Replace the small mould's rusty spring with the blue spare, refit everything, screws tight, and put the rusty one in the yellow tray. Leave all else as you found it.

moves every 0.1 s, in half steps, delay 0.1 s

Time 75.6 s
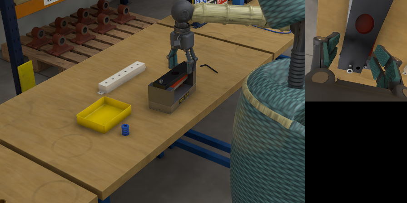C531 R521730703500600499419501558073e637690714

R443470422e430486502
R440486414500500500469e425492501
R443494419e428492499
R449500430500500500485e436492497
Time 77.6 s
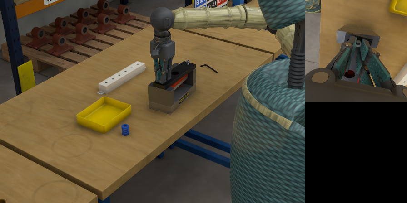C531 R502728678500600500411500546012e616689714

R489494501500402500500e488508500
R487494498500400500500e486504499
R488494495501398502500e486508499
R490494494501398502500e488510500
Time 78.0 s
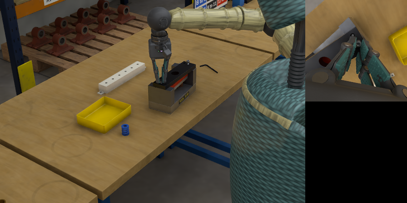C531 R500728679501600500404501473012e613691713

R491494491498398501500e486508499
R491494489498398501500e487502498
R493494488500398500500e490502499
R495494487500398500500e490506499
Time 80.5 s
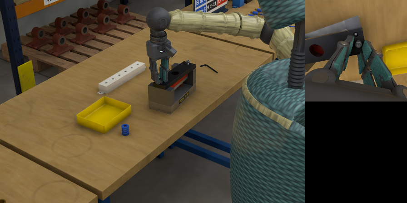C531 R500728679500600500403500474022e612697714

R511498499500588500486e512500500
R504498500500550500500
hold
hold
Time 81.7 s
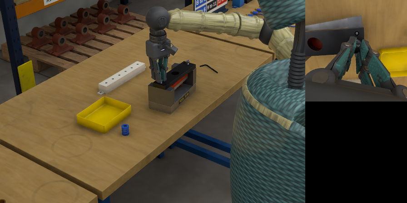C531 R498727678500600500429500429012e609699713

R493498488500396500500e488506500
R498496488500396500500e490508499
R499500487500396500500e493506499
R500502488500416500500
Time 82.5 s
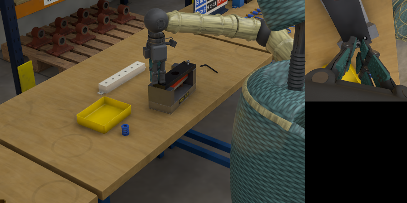C531 R497727674500600500528500404012e607700713

hold
R499500498500500500512
hold
hold
R500500500
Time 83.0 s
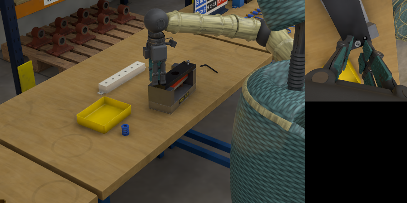C531 R497727674500600500528500404024e607700713

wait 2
R499500503500520500540
R499500507500562500540
R500498512500594500540
R501498511500602500538e501514502
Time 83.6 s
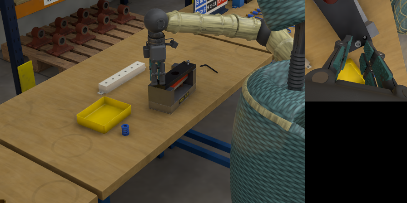C531 R497728675500600500497500400050e608698713

R503500510500600500500e503520501
R506502510500600500500e508504502
R508498509500602500500e513496502
R510500506500600500500e513498502
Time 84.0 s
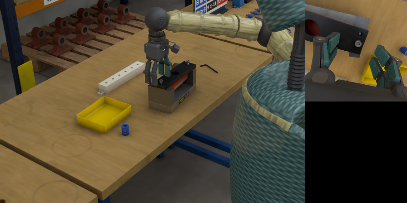C531 R498727678500600500428500431076e610700713

R512500505500600500500e514494501
R513500502500602500500e513496502
R513498499500600500500e512496500
R511498499499598498500e510494501
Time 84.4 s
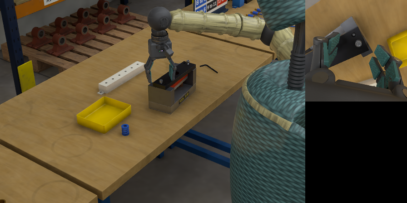C531 R501727679500600500400500501076e613699714

R510500497499594498500e510496501
R507500496500564500500
hold
R500498500500504500500
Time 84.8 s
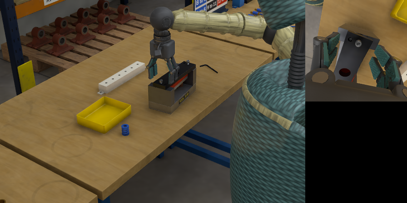C531 R503728678500600500416500554076e614699714

hold
hold
R499504498
R499508498500502500500e507486501
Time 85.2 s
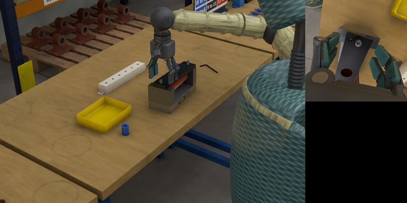C531 R503728678500600500416500555076e614699714

R499514498500504500500e507482501
R499518498500504500500e507488501
R499520498500504500500e509482500
R500514500e507484501
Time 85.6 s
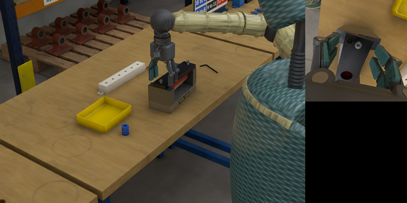C531 R503731678500600500418500557076e616695714

R500504500e504488500
Re500496500
hold
R498496501500500500460
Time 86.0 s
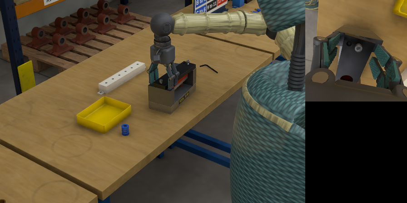C531 R503733678500600500418500558076e616693714

R499502498500500500460
R499500498500500500460
R499500498500500500490
R499500498500500500490
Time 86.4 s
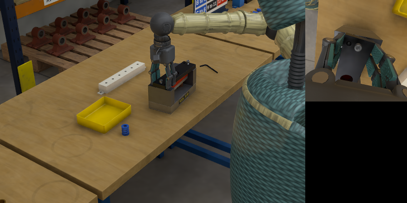C531 R503733678500600500418500558058e616694714

R499500498500500500490
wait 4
R500492500498500501500
R500484500497500504500
R500478500496500505500
R500476500
R500478500496500505500
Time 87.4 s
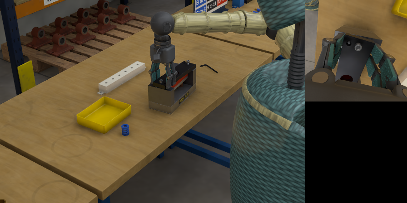C531 R503731678499600498418500558058e617693714

R500480500
R500482500497500502500
R500484500
R500488500500500500500
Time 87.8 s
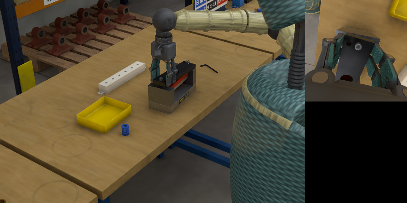C531 R503729679496600494418500558058e619693714

R500490500
R502488499500500500500
R502484499
R502484499503500498500
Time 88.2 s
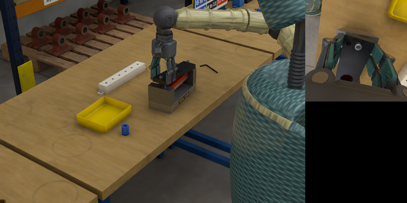C531 R503728679495600492419500558058e620693714

R499486498
hold
R499492498505500497500
R502492499
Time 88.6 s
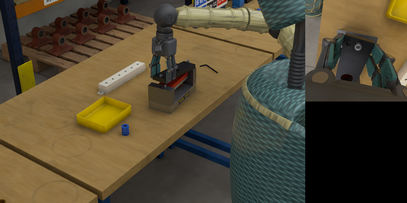C531 R503726679495600493419500558058e619693714

hold
hold
hold
R502494492503496498500
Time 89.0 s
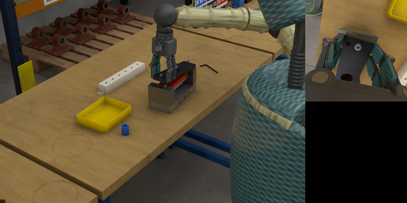C531 R503726679496600494419500558058e619692714

R504494486503494498500
R504494482502492499500
R504494482502492499500
R504496482502494499500
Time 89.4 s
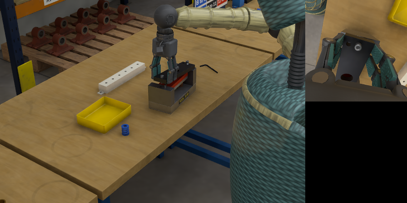C531 R504726676496600494415500553058e619692714

R503496485502494499500
R501500490505496497500
R500506496507498496500
R499508498509500495500e488504500
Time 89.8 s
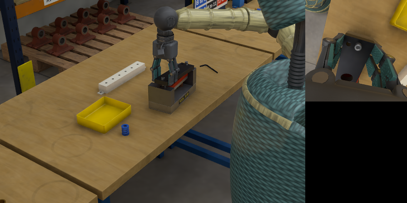C531 R504728674498600496414500551058e617691714

R500512496505500497518e490504499
R501510497503500498500e496504500
R499504498e498504501
hold
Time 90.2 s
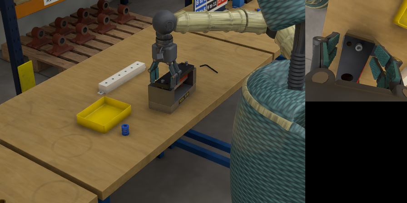C531 R504729673500600499414500551076e616692714

hold
hold
R501498502
R506500510
R514502520498500501500
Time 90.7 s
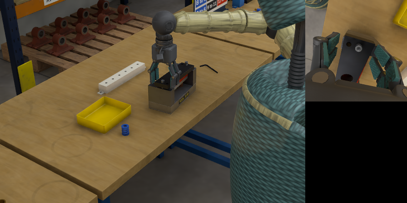C531 R504730674500600499414500551076e617693714

R523502537497500502500
R531502551497500502500
R535504554497500502500
R532504553497500502500e553512500
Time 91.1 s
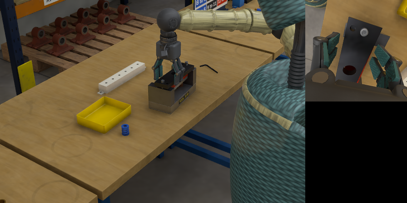C531 R510730683498600497414500551076e627694714

R524502542497500502500e541514500
R516502528
R507500512
R503500501
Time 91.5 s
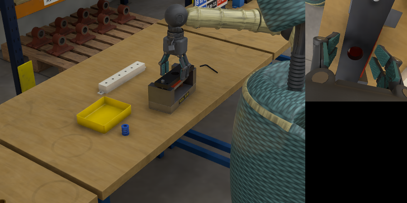C531 R514731691497600494414500551076e633695714

hold
R500500500
hold
hold
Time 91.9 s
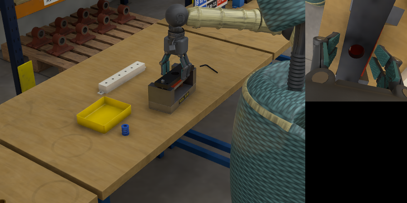C531 R515731691497600495414500551076e633695714

R497500499500500500496
R498502501500500500460
R500502500500500500460
R500500500500500500460
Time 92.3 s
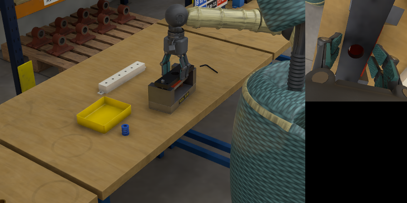C531 R515731691497600495414500551057e633695714

R499500498500500500490
R499500498500500500490
R499500498500500500490
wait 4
R499484498
R496470500
